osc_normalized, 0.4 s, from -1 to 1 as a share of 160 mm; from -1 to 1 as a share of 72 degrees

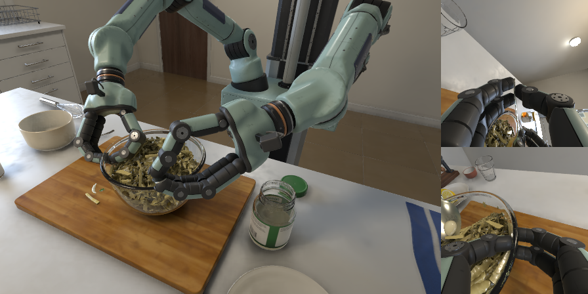R 894 -202 113, 61 40 -69, 37 -91 -21, 0, tips 0 -13 158, 15 8 160, -15 8 160. L 966 -6 213, 72 -63 -28, -1 -42 91, 0, tips 0 10 176, 15 -7 177, -15 -8 178. Camera 1202 176 459, -77 -32 -56, -41 91 5

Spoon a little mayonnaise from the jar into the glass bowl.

[0.000, 0.000, 0.000, 0.000, 0.000, 0.000, 1.00, 0.000, 0.000, 0.000, 0.000, 0.000, 0.000, 0.000, 0.000, 0.000, 0.039, 0.022, -0.162, -0.009, 0.084, 0.028, 1.00, 0.000, 0.000, 0.000, 0.000, 0.000, 0.000, 0.000, 0.000, 0.000]
